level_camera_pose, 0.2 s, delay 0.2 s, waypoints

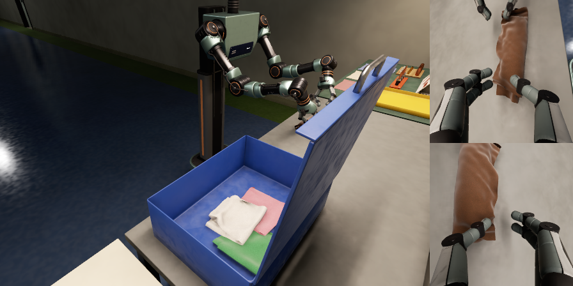R 491 587 1111, 52 84 16, 70 -31 -64, 34, tips 0 -26 145, 12 25 147, -12 25 146. L 595 552 1276, -17 78 -61, -70 34 63, 30, tips 0 24 146, 12 -24 147, -12 -22 146. Base. Camera 1458, 0 54 84, 100 0 0
R623647528552584516570469436034t500500500i500500500m500500500 L649638569483578439430534563030t500500500i500500500m500500500 B500500500

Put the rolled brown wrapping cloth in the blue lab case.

R624646526552584516570469436034m500501500 L649638569484578439430535563030i500501499m500499501
